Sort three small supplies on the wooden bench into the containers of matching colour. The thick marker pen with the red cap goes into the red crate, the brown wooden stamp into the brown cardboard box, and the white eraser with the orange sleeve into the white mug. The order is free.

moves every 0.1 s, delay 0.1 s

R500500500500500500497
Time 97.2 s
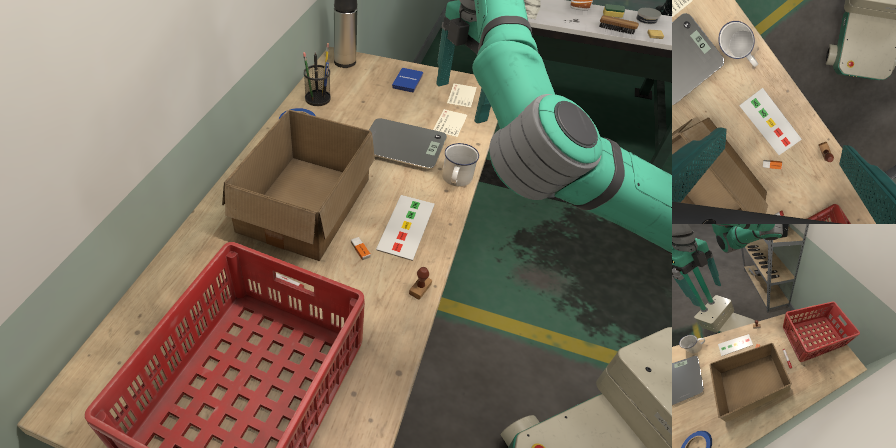C546 R567646476500600500540500408128e570601383

R498502499500498500500
R495507498501495500493
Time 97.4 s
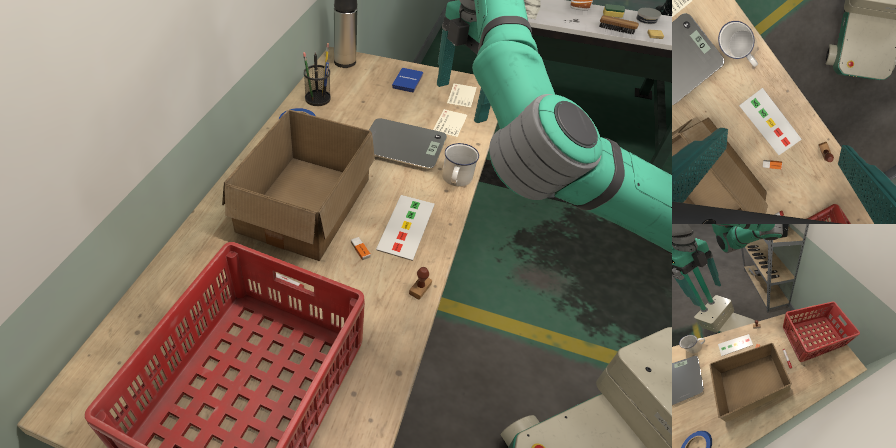C546 R567646476500600500540500408125e570601383

R489514495501491500500
R483521492501487501491
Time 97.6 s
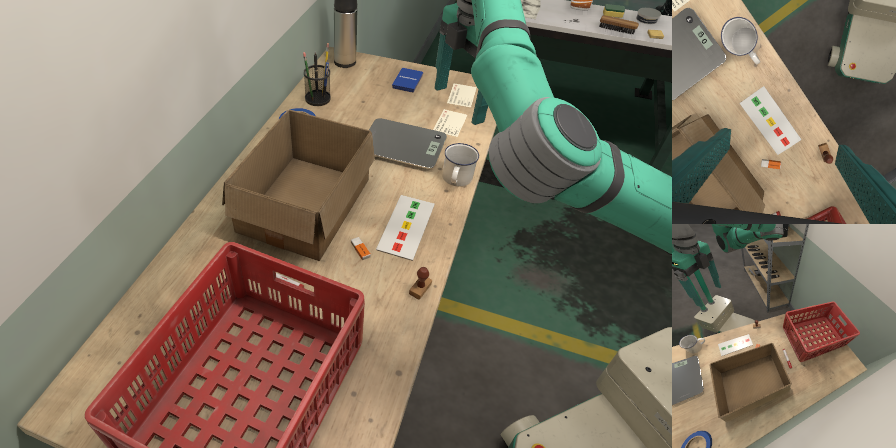C546 R565649475500600500545500410118e570602382

R480526490502484501500
R478528489502482500492
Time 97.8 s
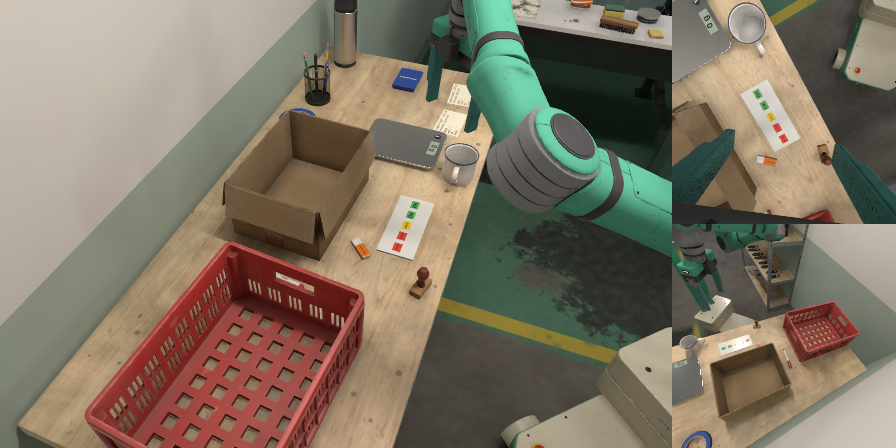C546 R561654473499600501554501416109e569603379

R477529489502481500500
R477530490503481500491
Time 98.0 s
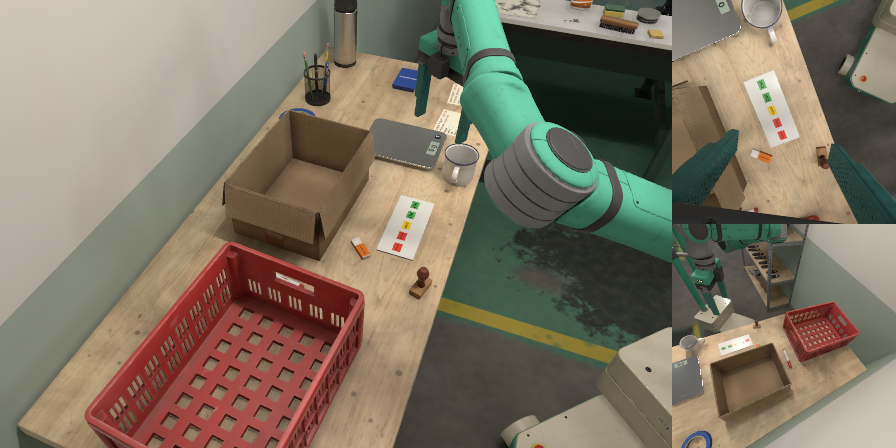C546 R556660471499600502565502424101e568606375

R477529490503481501500
R477529490502481500492
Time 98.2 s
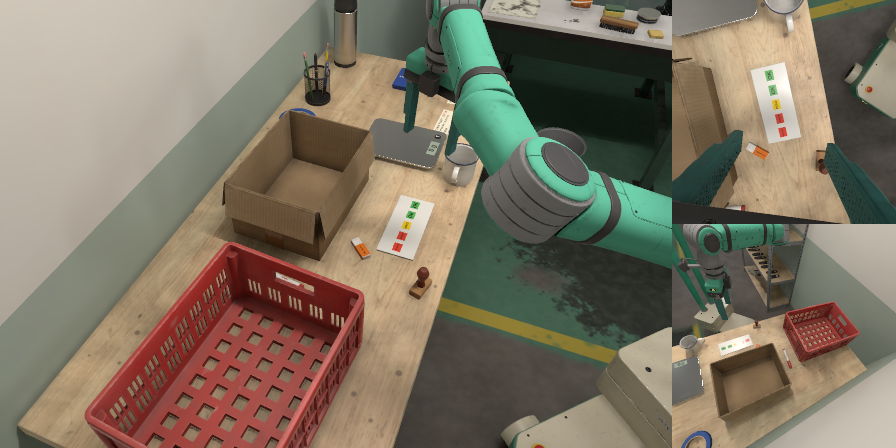C546 R551667469498600504576504435092e567609372

R477530489502481500500
R477529489503481500491
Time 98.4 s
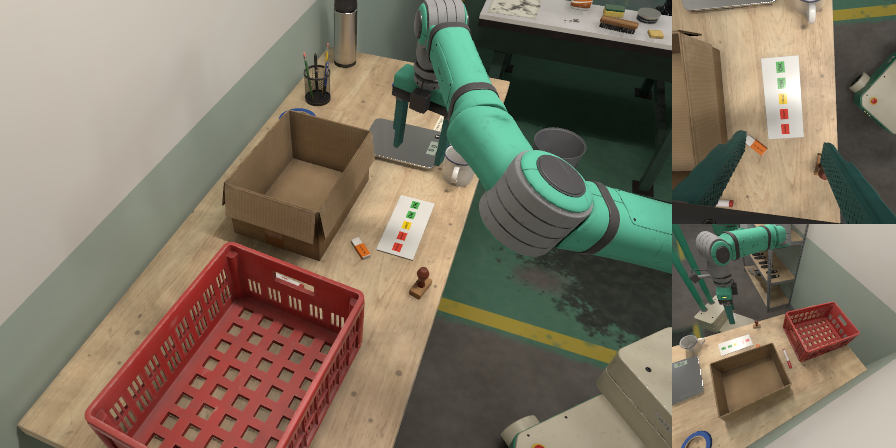C546 R546673467498600505584505447084e566612369

R477529489503481500500
R477530490503481500492
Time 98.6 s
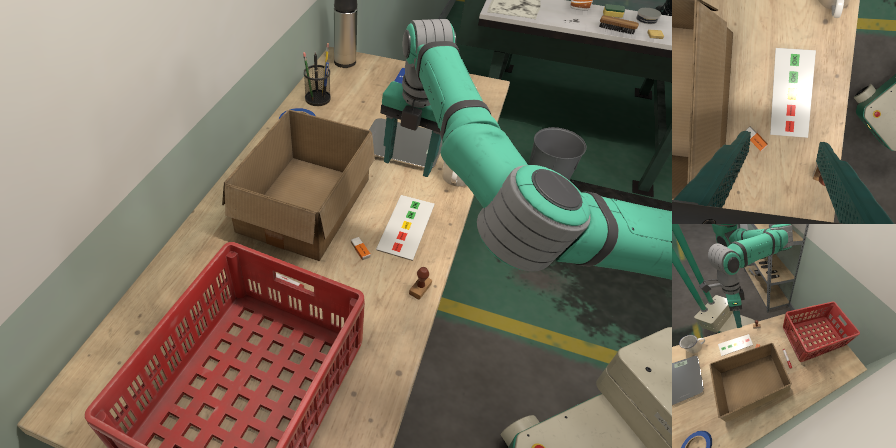C546 R541680464497600507591506460075e566615366

R477529490503481500500
R477529489503481499492
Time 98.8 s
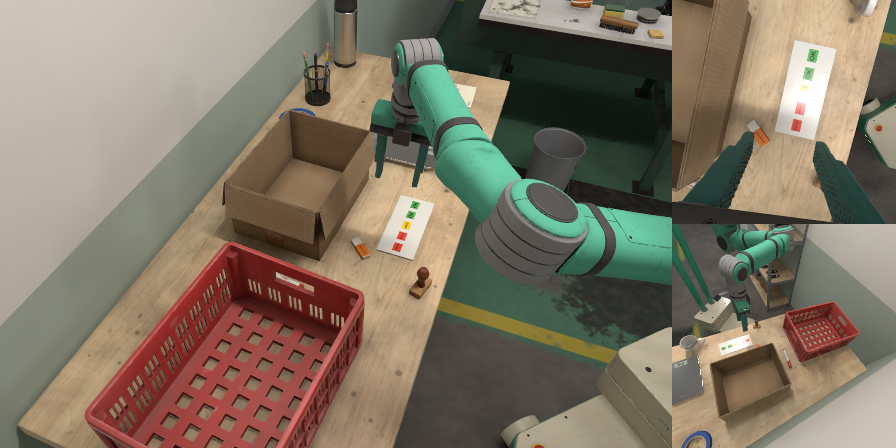C546 R536686462496600509596506473067e565618363

R478529489503481499500
R478530490503481499495
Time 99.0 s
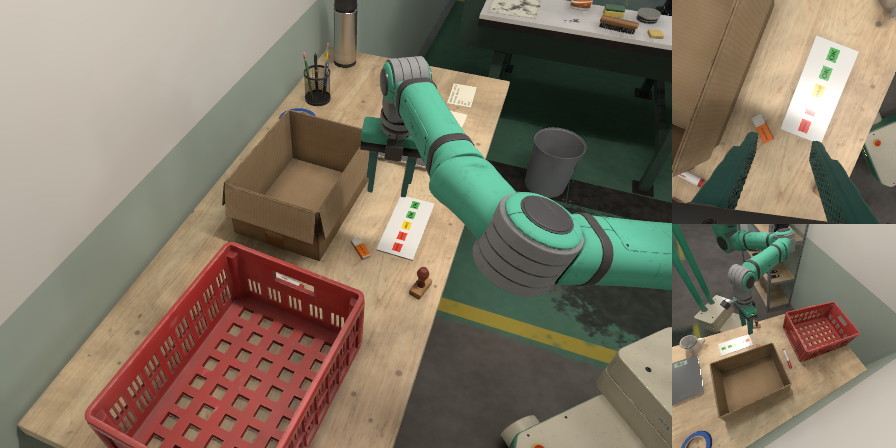C546 R531693459496599510599505488059e564621361

R481530492503482500500
R483532492503482499497
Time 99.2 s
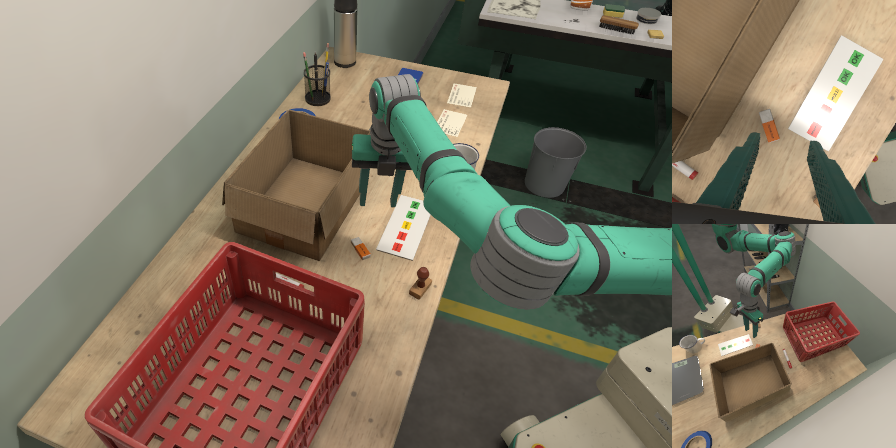C546 R526699457495599512600504502054e564625359

R486533494503481499500
R489535495503481499500
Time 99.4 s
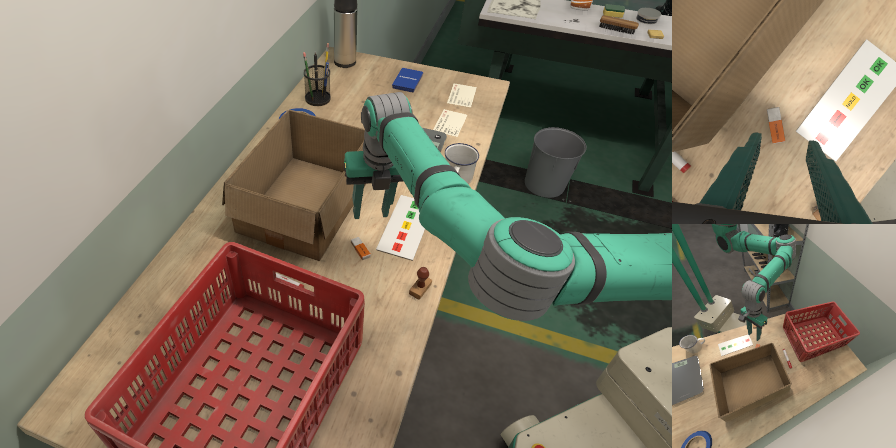C546 R523707456495599513599503516051e563629357

R493535498503483499500
R496537500503485499500
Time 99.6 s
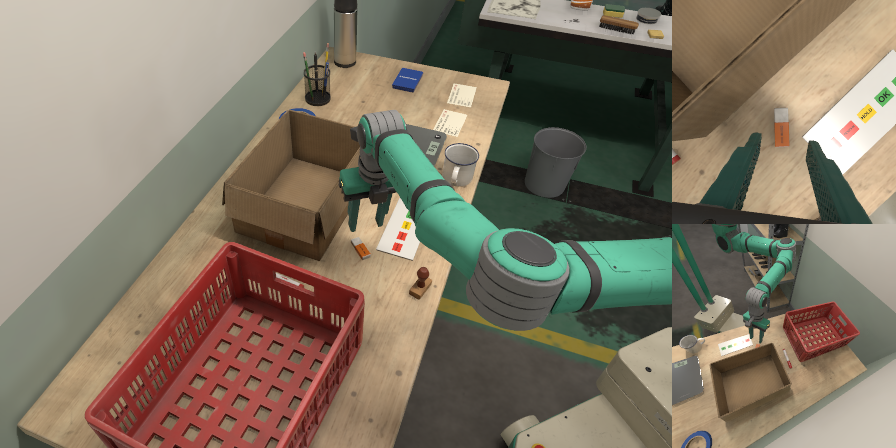C546 R521714455494599514595502530051e563632356

R498532502502489499500
R499525502
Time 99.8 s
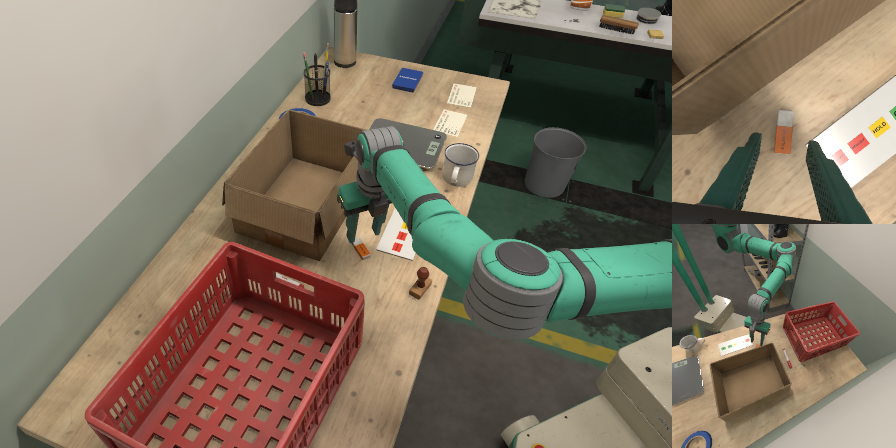C546 R520723455493599515592500540051e562637355

R499514502
R499506500
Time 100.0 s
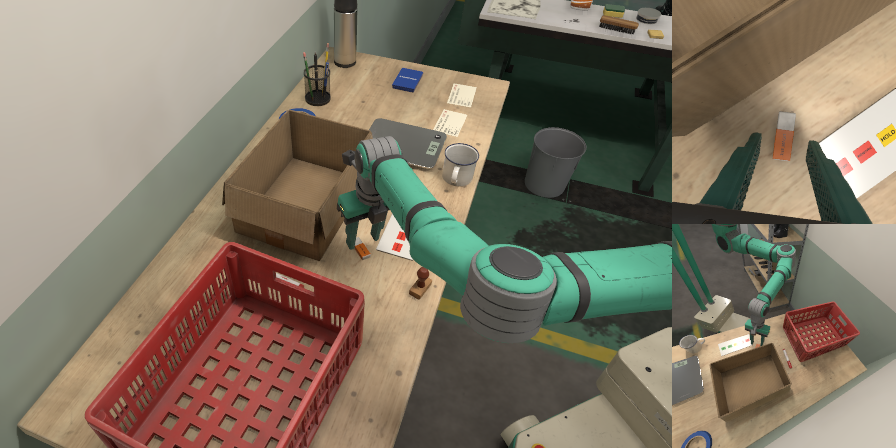C546 R520727456493599516591500542051e562640356

hold
hold
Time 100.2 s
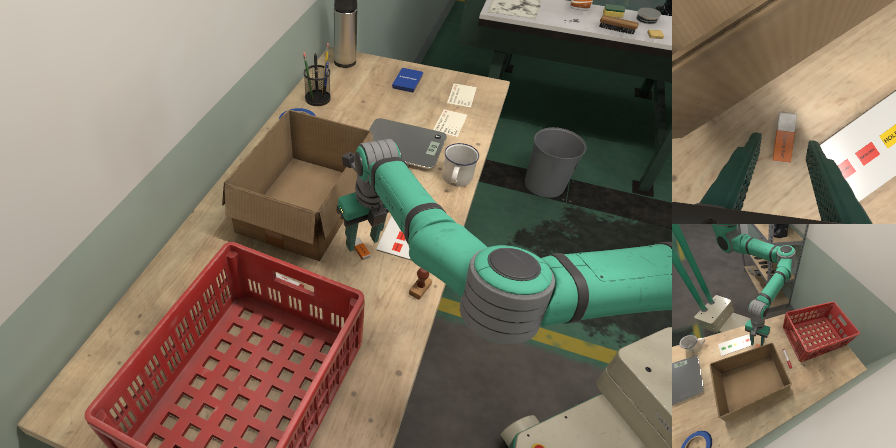C546 R520728456493599516591500542051e561641356

R500500501
R500507502
R499514503
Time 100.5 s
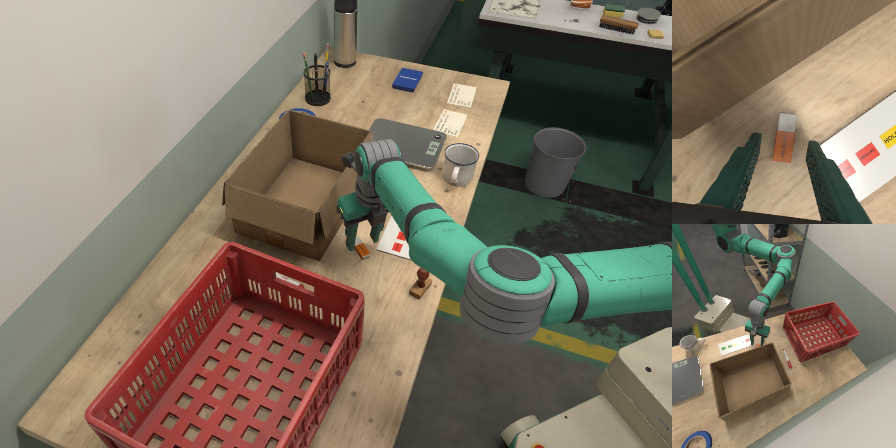C546 R520728456493599516591500542051e561641356

R499516503
R499515503
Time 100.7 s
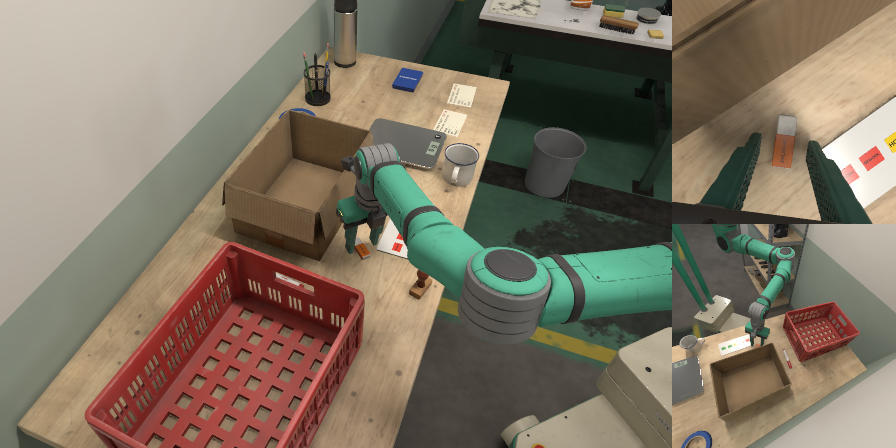C546 R520732457493599516591500542051e561643357

R500510502
R500503501
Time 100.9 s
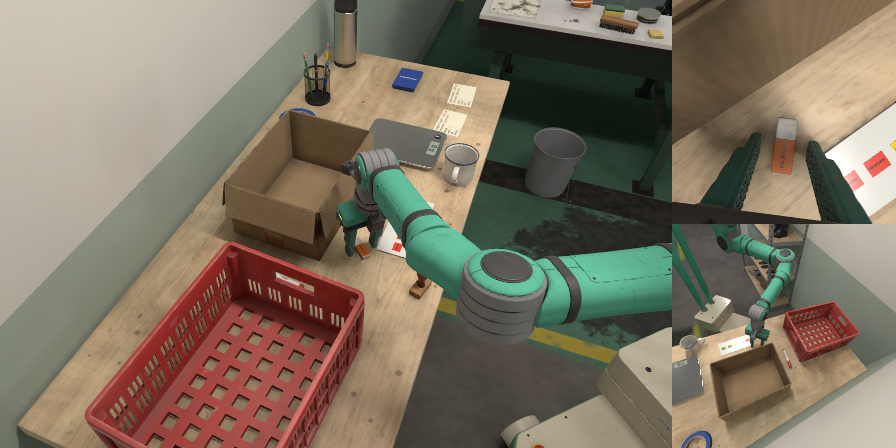C546 R519735457493599516591500542051e561645358

hold
hold
R500500500500500500460
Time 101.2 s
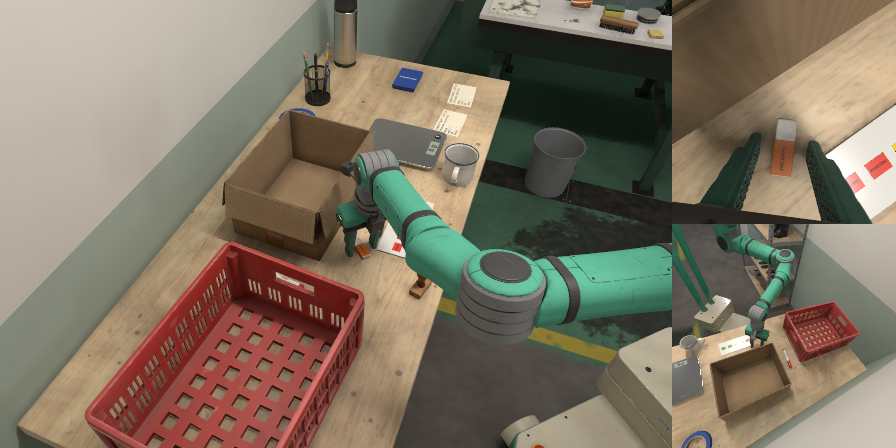C546 R519735457493599516591500542051e561645358

R500500500500500500460
R500500500500500500460
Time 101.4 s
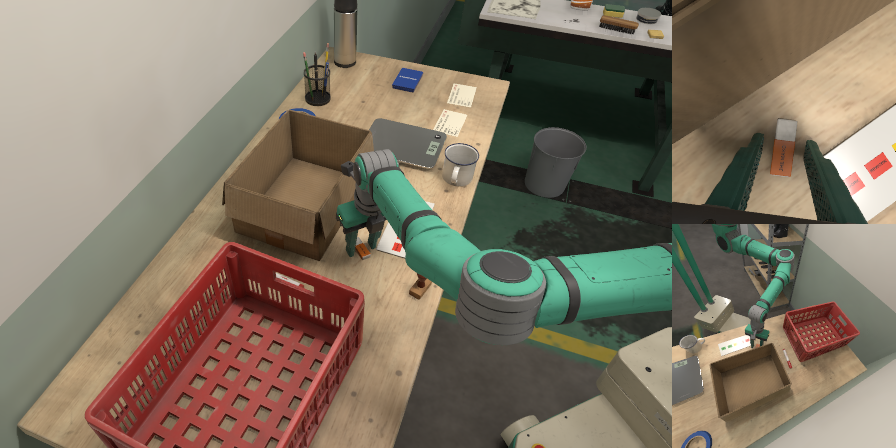C546 R519735457493599516591500542030e561645358

R500500500500500500479
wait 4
R500492500
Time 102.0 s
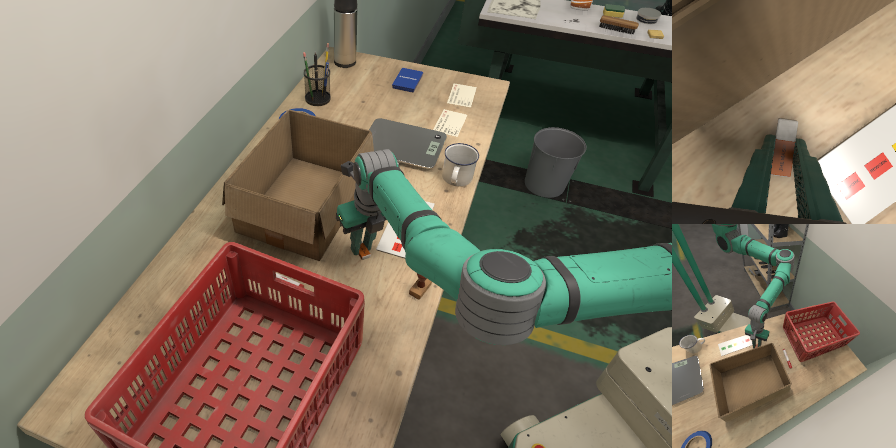C546 R519735457493599516591500542021e561645358

R501483500
R505472504499498499500
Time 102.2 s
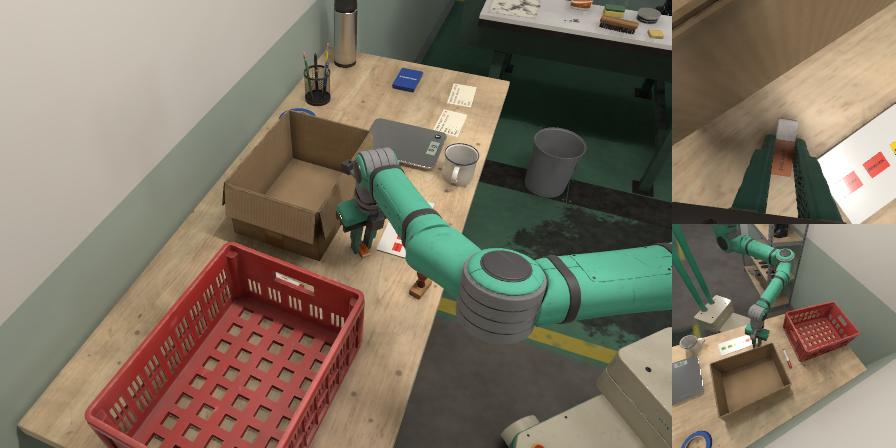C546 R520733457493598516591500542021e561645358

R511465510499497499500
R521466520498496498500
